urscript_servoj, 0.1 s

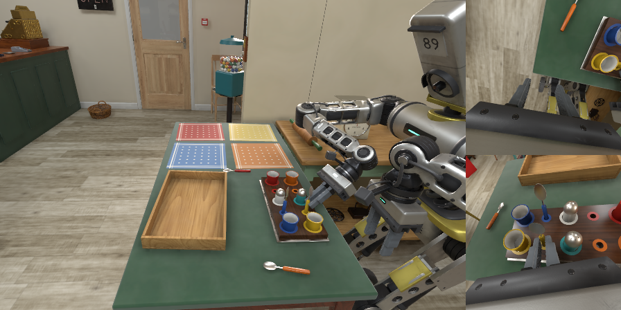R joints 83 14 -101 125 -150 93 102, 401 30 64, 73 15 -66, 21 -98 0, 10. L joints 90 66 -75 124 99 -102 59, 348 255 140, 0 0 -100, 0 -100 0, 50. Torso joints 286. Base. Camera 713 629 543, -9 -88 -46, -100 8 4
servoj([1.4525, 0.2375, -1.7704, 2.1797, -2.6226, 1.6304, 1.7813]) # right
rq_move(232) # right
servoj([1.5696, 1.1549, -1.3124, 2.1705, 1.7232, -1.7830, 1.0283]) # left
rq_move(140) # left
set_torso([0.286])
set_base([0.000, 0.000, 0.0000])

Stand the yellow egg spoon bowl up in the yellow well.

servoj([1.4532, 0.2348, -1.7714, 2.1803, -2.6218, 1.6353, 1.7808]) # right
rq_move(241) # right
